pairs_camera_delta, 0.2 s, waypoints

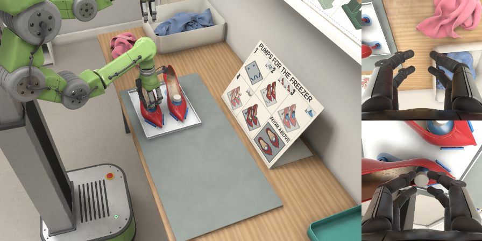R -123 -77 1395, 1 69 72, 63 56 -55, 20, tips 19 -18 147, 18 18 147, -18 18 147, -18 -18 147. L -141 -459 1528, 0 69 72, -23 -70 68, 29, tips 18 22 147, 18 -22 147, -18 -22 147, -18 22 146. Base. Camera 1041, 0 -69 -72

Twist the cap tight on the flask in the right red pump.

R: position x=+1 y=+3 z=+3 rotation rx=-0.1 ry=-16.0 rz=-16.5 grip=-1 thumb thumb_x=+0 thumb_y=+0 thumb_z=+0 index index_x=+0 index_y=+0 index_z=+0 middle middle_x=+0 middle_y=+0 middle_z=-1 ring ring_x=+0 ring_y=+0 ring_z=+0 | L: position x=+0 y=+0 z=+0 rotation rx=+0.1 ry=+0.6 rz=-0.4 grip=+1 thumb thumb_x=+0 thumb_y=+1 thumb_z=+0 index index_x=+0 index_y=+0 index_z=+0 middle middle_x=+0 middle_y=+0 middle_z=+0 ring ring_x=+0 ring_y=+0 ring_z=+0 | base forward=+0 left=+0 turn_left=+0.0
